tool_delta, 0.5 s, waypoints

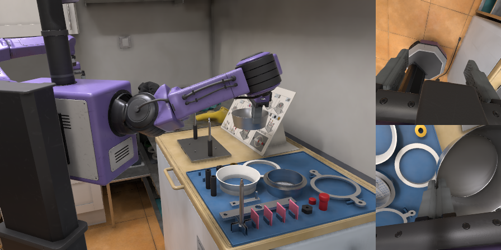R 238 364 1105, -2 98 19, -13 -19 97, 4. L -533 275 1373, -1 100 0, 93 0 37, 94. Base. Camera 567, -1 32 95, 100 5 0

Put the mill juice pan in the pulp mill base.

R590601467499506471496 L500500500500500500500 B500500500
